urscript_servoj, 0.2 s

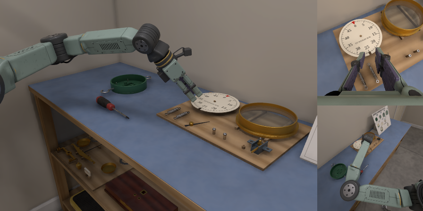R joints -41 92 81 109 111 69 -44, 822 -177 92, 55 -28 -79, -45 -89 0, 28. Torso joints 619. Base. Camera 201 -767 444, 56 71 -42, 77 -63 -3
servoj([-0.7127, 1.6014, 1.4164, 1.8953, 1.9456, 1.2108, -0.7742])
rq_move(195)
set_torso([0.619])
set_base([0.000, 0.000, 0.0000])

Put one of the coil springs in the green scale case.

servoj([-0.7070, 1.6042, 1.4150, 1.8871, 1.9298, 1.2234, -0.7787])
set_base([0.000, 0.000, -0.0001])
